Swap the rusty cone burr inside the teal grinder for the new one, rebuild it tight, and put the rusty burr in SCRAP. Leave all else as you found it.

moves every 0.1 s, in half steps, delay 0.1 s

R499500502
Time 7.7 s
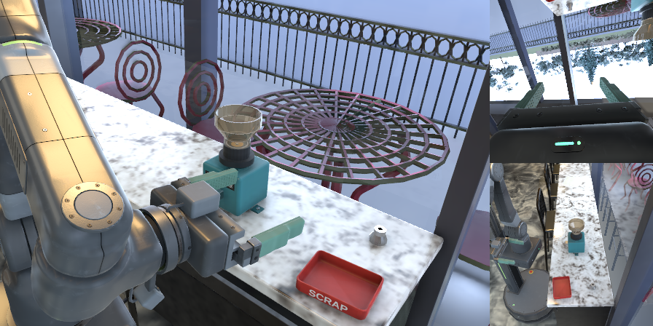C529 R511575363576508565436494576110e428508384

R501500515492496499500
R505500537481488500500
R510500568465476499500
R510502593447464496500
R507504609433454491500
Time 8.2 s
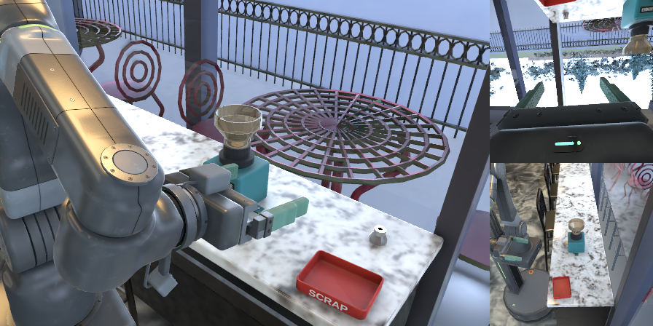C529 R512575372567520571426508567110e426507389

R503506610427448485500
R498506604424444480500
R496506597426442474500
R496508591429440471500
R495508587434438469500
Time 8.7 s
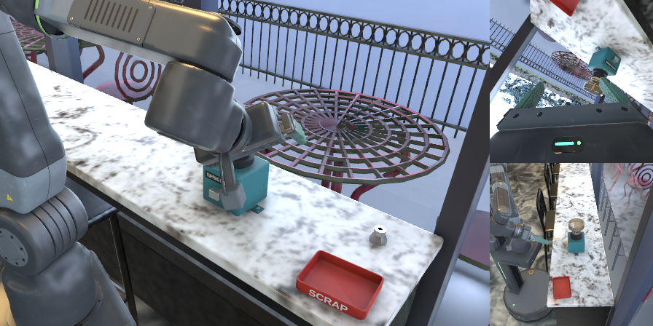C529 R512577400539560570414550504110e413507399

R493510582438436465500
R491512579440434464500
R491512581443432463500
R490514583447430462500
R486516584450428461500
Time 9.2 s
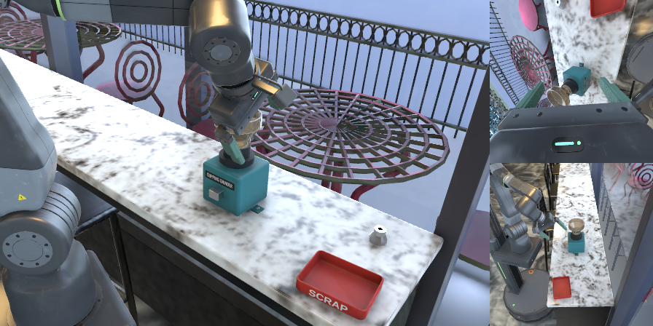C529 R510580422527584547455554429110e404508393

R481516584453426462500
R476512587456426461500
R474512588460424460500
R471510585465430464500
R472506575472440468500
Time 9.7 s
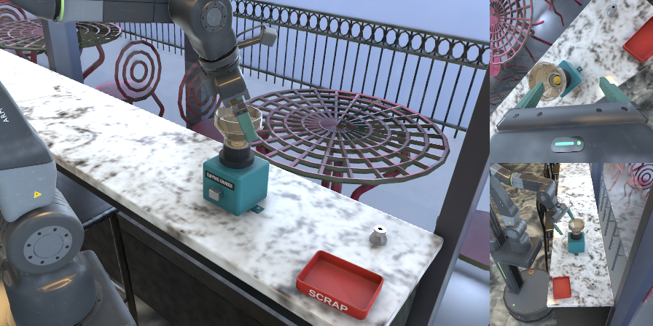C529 R504584445533589531531521407110e406508384

R475502559481452475500
R481500540487466483500
R488500524493480489500
hold
hold
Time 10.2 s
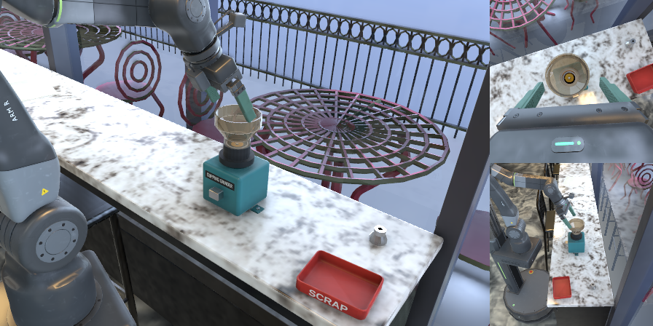C529 R499584457539587530562499421110e409508381

hold
hold
R505510512
R508520521
R510526520
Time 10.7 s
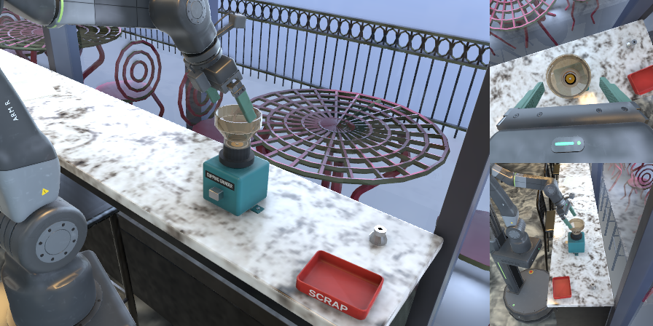C529 R500586458539587530562500421110e410508382

R512526514
R516536516
R520546517
R519542514
R514528509
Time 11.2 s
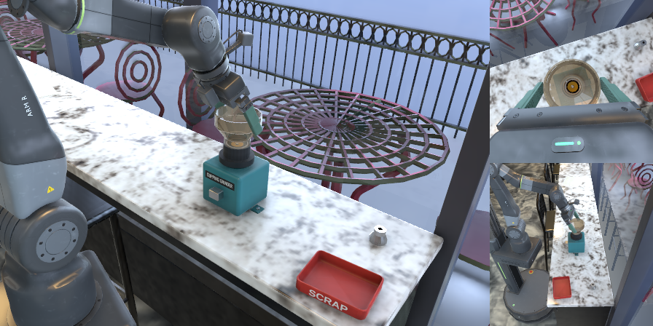C529 R504595463539587530562500421110e416507390

R505514504
hold
hold
R501498498500500500487
hold
hold
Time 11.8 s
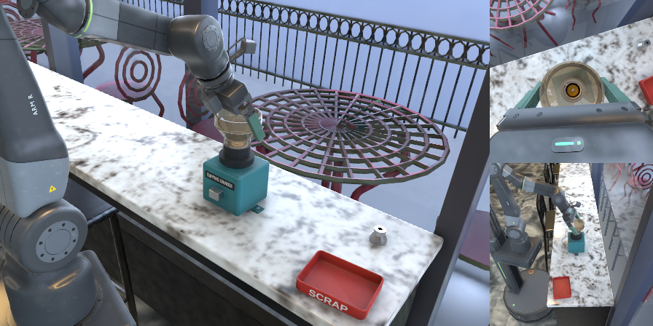C529 R505598464539587530562500421110e418507393

hold
hold
hold
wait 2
R500490500
R500482500
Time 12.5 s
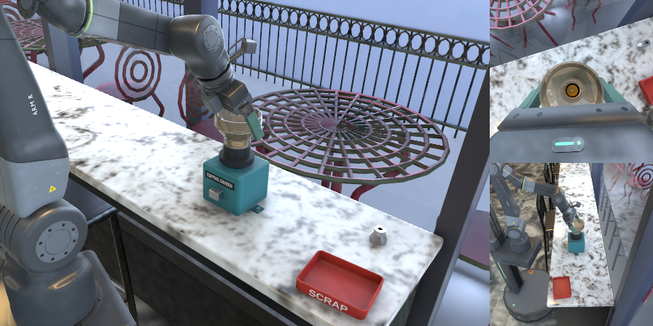C529 R505598464539587530562500421099e418507393

R498478499
R497476501
R491476514500498500500
R480480529500496500500
R463492555500494500500
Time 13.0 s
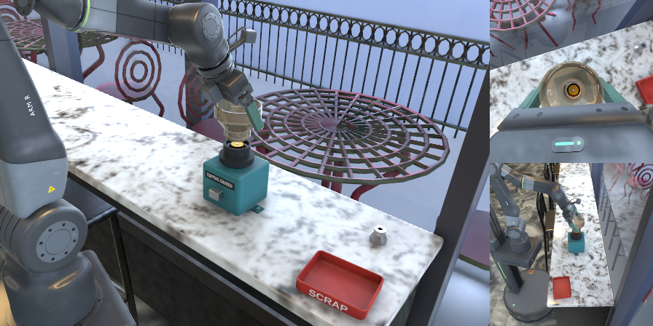C529 R504593465539587531562500422099e417507391

R448506576500492500500
R443526585500490500500
R443542585500488500500
R445558581502488501500
R449570574502490501500
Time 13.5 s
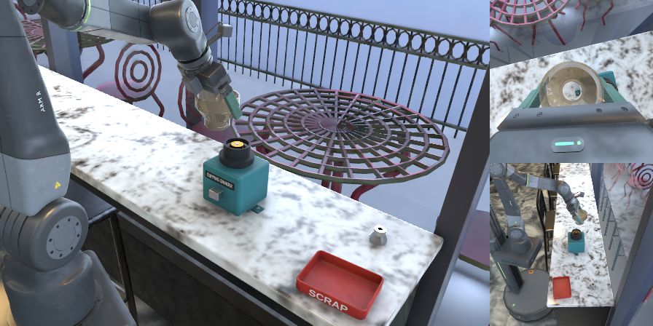C529 R492596484537587533568499427099e421507397

R454582565502490501500
R460588559499488502500
R469588545499488502500
R477584533502490501500
R486572517502494501500
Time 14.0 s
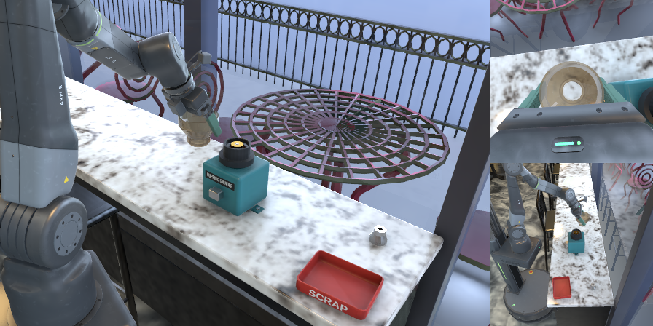C529 R480618501533587536575499433099e427509416

R494560506500496500500
R498544499
R499530497
R499514496
R501502498502500501500
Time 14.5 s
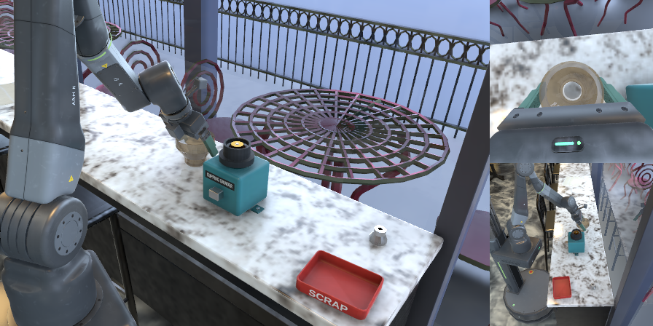C529 R478632503532587537577499436099e430513429

R501500498
hold
R501500498500500500511
hold
hold
hold
